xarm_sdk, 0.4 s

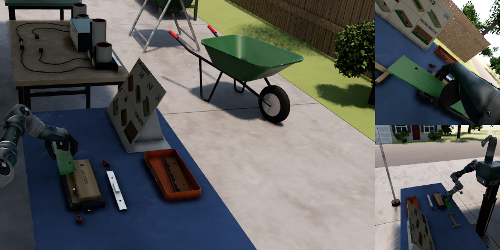R 441 -65 79, 24 0 -97, 97 1 24, 49, tips 15 14 124, 24 78 125, 6 78 125, -10 42 56, -22 42 51. Base. Camera 266 -1697 999, 34 84 -43, 94 -33 8
arm.set_servo_cartesian([441.3, -65.2, 79.4, 166.2, 0.3, 90.3])
arm.set_gripper_position(434)
arm.move_thumb(14.9, 14.1, 124.2)
arm.move_index(24.0, 78.1, 125.1)
arm.move_middle(6.1, 78.3, 125.0)
arm.move_ring(-10.1, 42.2, 56.0)
arm.move_little(-21.8, 41.9, 50.6)
base.move(0.0, 0.0, 0.0)

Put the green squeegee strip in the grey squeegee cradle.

arm.set_servo_cartesian([439.9, -153.4, 79.9, 175.3, 0.1, 90.1])
arm.set_gripper_position(302)
arm.move_thumb(17.0, 43.7, 117.1)
arm.move_index(22.7, 62.3, 122.2)
arm.move_middle(5.5, 63.4, 121.1)
arm.move_ring(-10.2, 42.5, 55.9)
arm.move_little(-21.2, 41.4, 50.8)
base.move(0.0, 0.2, 0.0)
